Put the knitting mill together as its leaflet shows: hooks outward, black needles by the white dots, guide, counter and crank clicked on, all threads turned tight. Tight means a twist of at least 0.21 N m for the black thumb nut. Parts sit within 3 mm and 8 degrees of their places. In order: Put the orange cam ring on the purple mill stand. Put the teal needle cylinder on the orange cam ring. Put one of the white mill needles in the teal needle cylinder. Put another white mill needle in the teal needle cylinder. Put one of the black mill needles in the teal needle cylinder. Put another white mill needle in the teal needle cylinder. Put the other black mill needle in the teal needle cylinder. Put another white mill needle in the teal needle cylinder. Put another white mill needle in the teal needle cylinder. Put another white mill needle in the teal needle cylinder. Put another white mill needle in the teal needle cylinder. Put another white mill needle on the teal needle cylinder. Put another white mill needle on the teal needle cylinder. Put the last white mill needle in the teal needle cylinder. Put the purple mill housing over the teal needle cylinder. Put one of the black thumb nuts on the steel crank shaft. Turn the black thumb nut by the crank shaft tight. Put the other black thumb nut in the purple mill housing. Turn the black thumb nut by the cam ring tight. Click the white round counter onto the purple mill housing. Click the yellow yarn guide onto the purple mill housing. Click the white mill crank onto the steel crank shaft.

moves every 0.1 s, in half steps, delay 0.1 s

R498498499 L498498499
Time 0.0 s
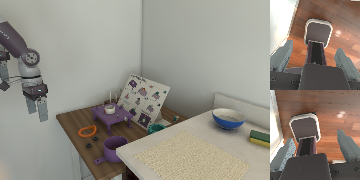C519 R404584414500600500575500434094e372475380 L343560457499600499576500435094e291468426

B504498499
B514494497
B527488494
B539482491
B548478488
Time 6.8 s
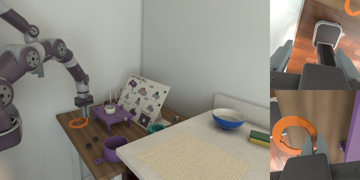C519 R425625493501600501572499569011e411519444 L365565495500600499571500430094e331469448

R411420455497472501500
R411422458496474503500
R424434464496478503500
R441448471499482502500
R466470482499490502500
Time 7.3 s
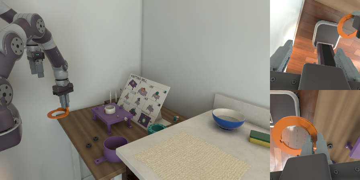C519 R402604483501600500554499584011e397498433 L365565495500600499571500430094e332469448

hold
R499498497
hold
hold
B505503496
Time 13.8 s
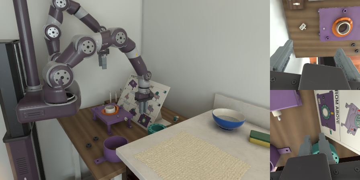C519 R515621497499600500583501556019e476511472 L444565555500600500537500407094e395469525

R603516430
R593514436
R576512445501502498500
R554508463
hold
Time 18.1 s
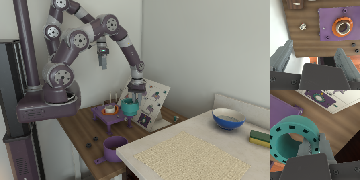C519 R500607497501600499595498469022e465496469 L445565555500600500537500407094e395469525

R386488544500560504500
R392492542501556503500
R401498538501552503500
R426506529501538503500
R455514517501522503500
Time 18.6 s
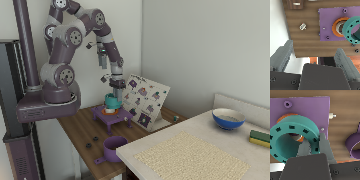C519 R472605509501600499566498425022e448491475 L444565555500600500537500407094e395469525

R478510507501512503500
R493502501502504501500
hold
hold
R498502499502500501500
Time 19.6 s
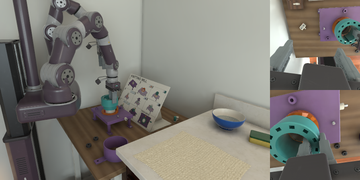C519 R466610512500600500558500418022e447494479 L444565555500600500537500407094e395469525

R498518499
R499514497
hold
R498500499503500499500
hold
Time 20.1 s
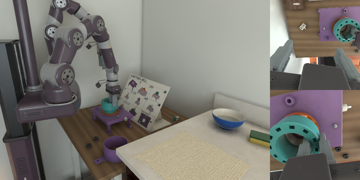C519 R466615512500600500558500418022e448497481 L444565555500600500537500407094e395469525

hold
R498500499500500500515 L499498497500500500460
L499498497500500500460
L498498499500500500460
R499498497 L496498498500500500463
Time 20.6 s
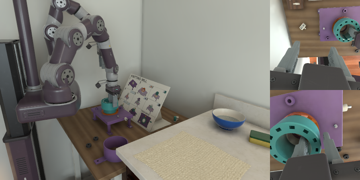C519 R466615512500600500558500418037e448497481 L445565555500600500537500407053e395469525

L497498496
hold
R499494497 L499498497
R499478497
R499460493500502500500
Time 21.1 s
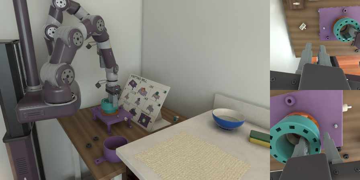C519 R466615512500600500558500418037e448497481 L444565555500600500537500407016e395469525

R505444473500504500500
R514434453500504500500 L500502500500502500500
R522434428500506500500 L507522513500518500500
R528436408499510502500 L515546531503536499500
R533438400497510501500 L524570549503552499500
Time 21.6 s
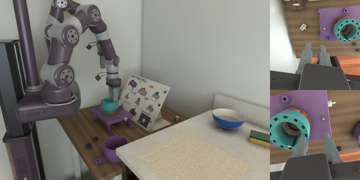C519 R469600503500600501555501416037e446486469 L445567556500600499532499405016e397469526

R533440400497510501500 L529584561500562500500
R533440400498510499500 L531590566500566500500
R533438400498510499500 L529592565503568499500
R530438396496512500500 L527592564504568497500
R530438396496512500500 L527592564504568497500
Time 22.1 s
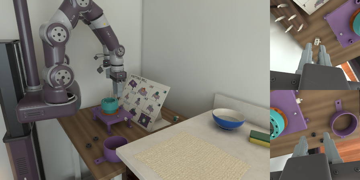C519 R478584476500600502547502412037e440474447 L453589572499600498477498403016e416480543

R531440399496510500500 L528592567504568497500
R530440400496510500500e476478465 L529590565504566497500e527542535
R528448413496508500500 L525578556504558497500
R521460430497506501500 L520560544503544499500
R511478458497504501500 L509534525503526499500
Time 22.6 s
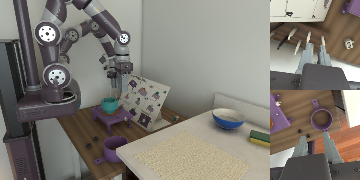C519 R486568451500600501538501408037e432468435 L460613588500600499426499433016e430499560

Re501502498 Le510502512
hold
hold
R499498497
hold
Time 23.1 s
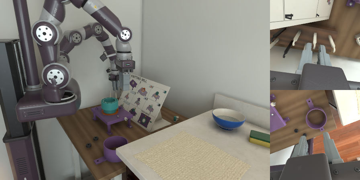C519 R487565446499600500537500407037e432468434 L461618592500600500418500442016e432503564

hold
L498510499
L497524501
L499536502
L499538502
L498534499
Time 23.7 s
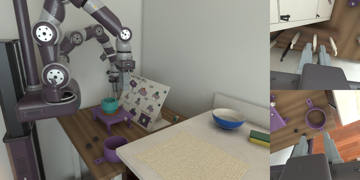C519 R487565445500600500537500407037e431468434 L461623592500600500418500442016e434506565

L498524499
L499512497
hold
L498500499
hold
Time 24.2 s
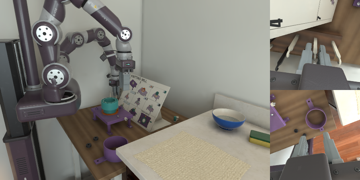C519 R488565446500600500537500407037e431468434 L461628592500600500418500442016e435511567

L498498499500500500483
hold
hold
hold
L499494497
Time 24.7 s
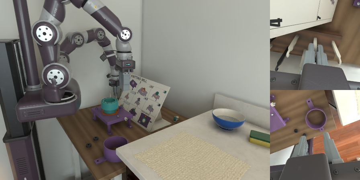C519 R488565446500600500537500407037e431468434 L461629592500600500418500442007e435511567

L499476497500498500500
L497452496500496500500
L498428483500482500500
L499416468500462500500
L500412448497436501500
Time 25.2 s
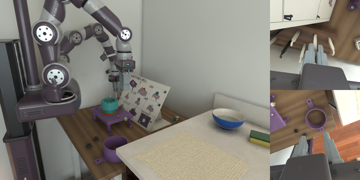C519 R488565446499600500537500407037e431468434 L461617590500600501425501434007e433503563

L501414430497416501500
L500418419497404501500
L500426414497400501500
L500436410497400501500
L500446405496400503500
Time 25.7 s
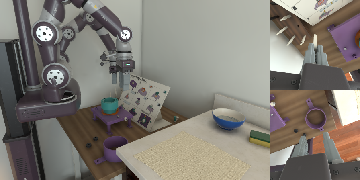C519 R488565445499600500537500407037e432468434 L462596570500600501497501400007e426485547

L501458399496400500500
L500468392496398500500
L501476387496398500500
L501480387496400500500
L502486386496400500500
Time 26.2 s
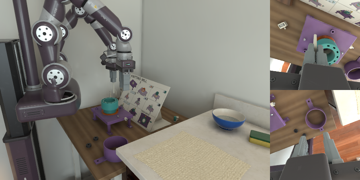C519 R488565445499600500537500407037e432468434 L462587543499600500579501438007e420477531

L502490386496400500500
L501496387496402500500
L500502396496408500500
L501510421496430498500
L500514448496454498500
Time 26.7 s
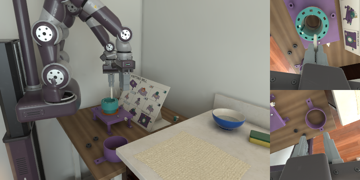C519 R488565445499600500537500407037e432468434 L463586514500600499598501521007e418475518

L500510475498478499500
L499504493498492499500
hold
hold
hold
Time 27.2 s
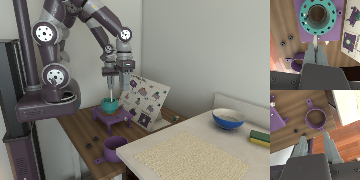C519 R488565445499600500537500407037e432468434 L463588510501600498594500535007e419476516

hold
L499498502
hold
L499500502
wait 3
L496502503
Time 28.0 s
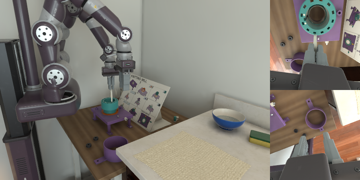C519 R488565445499600500537500407037e432468434 L463588510501600498594500535007e419476516

L494506503
L495516502
L496526503497500501500
L497542501
L500556500
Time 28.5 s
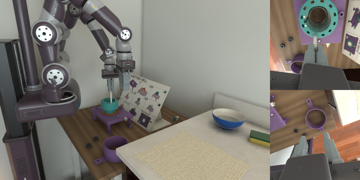C519 R488565445500600500537500407037e432468434 L463593511500600497594501535007e421477516

L498562499501500498500
L498558499
L497542501
L497526501
L497512501
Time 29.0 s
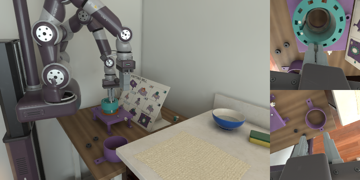C519 R488565445499600500537500407037e432468434 L463607510500600497594501535007e432486515

hold
hold
hold
L497498501500500500510
L497498501500500500506
hold
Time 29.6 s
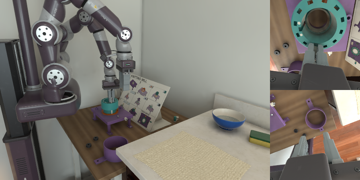C519 R488565445499600500537500407037e432468434 L463608510501600497594501535017e433487515

hold
L497488501
L499468502
L498456517500498500500
L497456544500496500500
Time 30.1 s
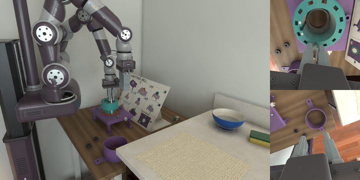C519 R488565445499600500537500407037e432468434 L462605511500600497594501535013e431485515

L495470574502494501500
L495490604502492501500
L497502622502492501500
L496508629504490502500
L494510628504490500500
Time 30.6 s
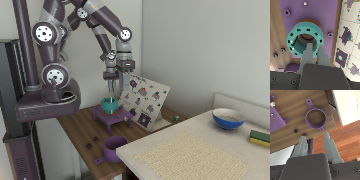C519 R488565445500600500537500407037e432468434 L462599532500600496591501541013e426482527

L494510628504490500500
L494510628504490500500
L494514628504490500500
L494522623504490500500
L495532622504490500500
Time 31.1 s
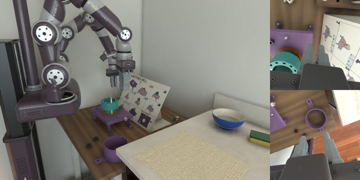C519 R488565445500600500537500407037e432468434 L461602566501600497587501549013e427487546

L494542619504492500500
L493548616504492502500
L494548605504490500500
L495544588504492500500
L496530559504494500500
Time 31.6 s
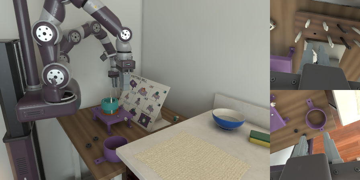C519 R488565446500600500537500407037e432468434 L460614596500600498583501556013e430502565

L498514526
hold
L499498497
hold
hold
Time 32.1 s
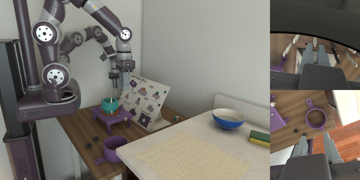C519 R487565445500600500537500407037e431468434 L460618604500600500581500558013e430507570

L501510498500500500504
L502524496
L500534496
L499538497
L498534499
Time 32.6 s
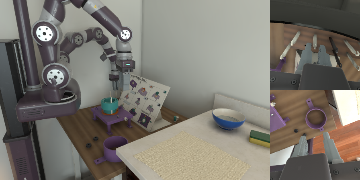C519 R488565446500600500537500407037e431468434 L460623604500600499581501558017e431510571

L498526499
L498514499503502499500
hold
hold
hold
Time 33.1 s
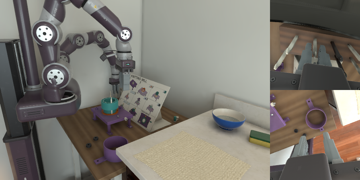C519 R488565446500600500537500407037e431468434 L460629604500600500582500558017e433515572

hold
hold
L501498498500500500483
hold
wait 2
L496484498
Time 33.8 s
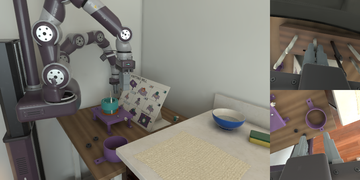C519 R488565446500600500537500407037e431468434 L460629604500600500582500558007e433515572

L496464498
L498442490500510500500
L498426478500526500500
L497424462499550502500
L497428446499574502500
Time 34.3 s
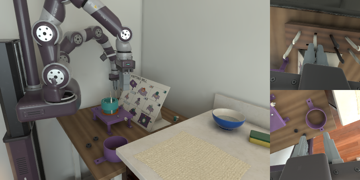C519 R488565446499600500537500407037e431468434 L460618602500600501587499550007e430506568

L498434436499590502500
L496438430499596502500
L495442427497598501500
L495444427496598503500
L496450426498598504500
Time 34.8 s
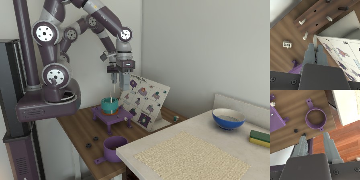C519 R488565445499600500537500407037e432468434 L459600586501600501596500472007e425490555

L496458421499598502500
L495466418499600502500
L495472416499598502500
L495478411497598501500
L496484410497598501500
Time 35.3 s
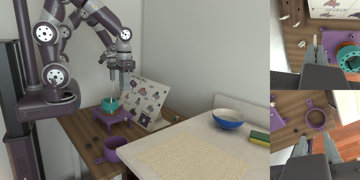C519 R488565445499600500537500407037e432468434 L459590565500600501536501407007e420480540

L496486410497598501500
L496488410497598501500
L494490409497598501500
L495492407497600501500
L495494407498600499500
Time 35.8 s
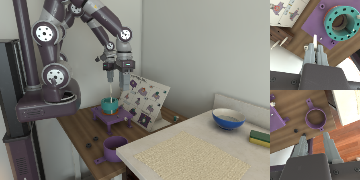C519 R488565445499600500537500407037e432468434 L458586541500600500448500414007e415475528

L496496410498598499500
L496498410497596501500
L495502411497594501500
L496508426497580501500
L497516446497556501500e517504480
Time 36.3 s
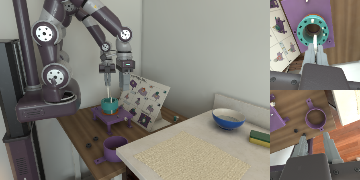C519 R488565445499600500537500407037e432468434 L457586517500600501401500488007e413474518

L498514470496532500500e515504488
L498508487498514499500e507502495
Le501502498
hold
hold
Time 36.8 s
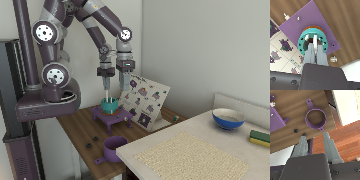C519 R488565445499600500537500407037e432468434 L457588509500600500401500516007e415475515

L499502502
L498510504
L498520504
L499532502501500498500
L500546500
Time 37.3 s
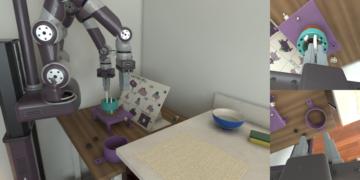C519 R488565445500600500537500407037e432468434 L457591510499600500401499516007e417476515

L498558499
L498558499
L500552500
L497536501
L497522501
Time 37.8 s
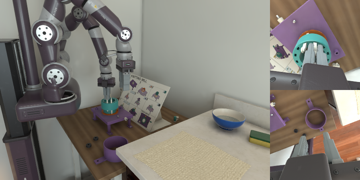C519 R488565445500600500537500407037e432468434 L457605510499600500401499516007e428484513

hold
hold
hold
L500500500500500500510
L500500500500500500506
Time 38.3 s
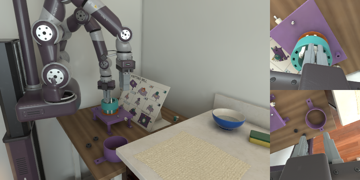C519 R488565445500600500537500407037e432468434 L456608510500600500401500516007e430486513

hold
hold
L497488501
L496468503
L497456519500496500500
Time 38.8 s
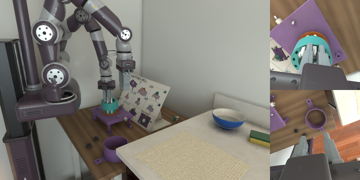C519 R488565445499600500537500407037e432468434 L457607510500600500401500516013e430485513

L496456543500490500500
L496470572499484502500
L494490601499480502500
L494504619499476502500
L494510623500474500500
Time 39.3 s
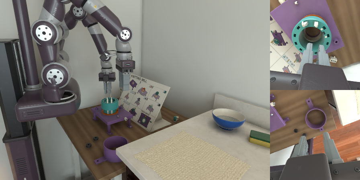C519 R487565445500600500537500407037e432468434 L456599524500600499400500505013e423480522

L496510624500472500500
L499508626500472500500
L509506625503474499500
L522506622503472499500
L536504616502472501500
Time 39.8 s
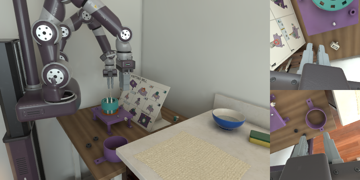C519 R488565445500600500537500407037e432468434 L457601557501600496402500480013e425484541

L550502612502474501500
L558500609501474498500
L561498607501472498500
L561500602501472498500
L559504599501474498500
